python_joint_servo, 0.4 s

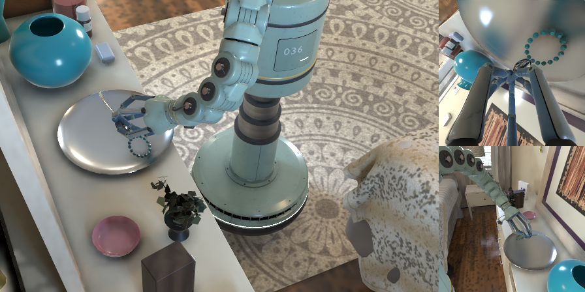R joints 61 26 -15 14 -45 25 64, 193 -542 76, -65 -48 -59, 41 -88 26, 0, tips 0 -3 190, -9 3 180, 3 4 190, -5 7 192, -10 -3 193. Torso joints 224. Camera 1287 -854 1275, -58 32 -75, 42 90 6
arm.servo_j([1.072, 0.446, -0.260, 0.253, -0.788, 0.428, 1.118])
arm.gripper.move(0.000)
arm.move_thumb(0.000, -0.003, 0.190)
arm.move_index(-0.009, 0.003, 0.180)
arm.move_middle(0.003, 0.004, 0.190)
arm.move_ring(-0.005, 0.007, 0.192)
arm.move_little(-0.010, -0.003, 0.193)
torso.move(0.224)

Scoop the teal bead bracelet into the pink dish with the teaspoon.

arm.servo_j([1.051, 0.412, -0.225, 0.278, -0.718, 0.385, 1.060])
arm.move_thumb(0.000, 0.002, 0.187)
arm.move_index(-0.002, 0.001, 0.186)
arm.move_middle(0.000, -0.001, 0.188)
arm.move_ring(-0.003, 0.003, 0.191)
arm.move_little(-0.002, -0.001, 0.190)
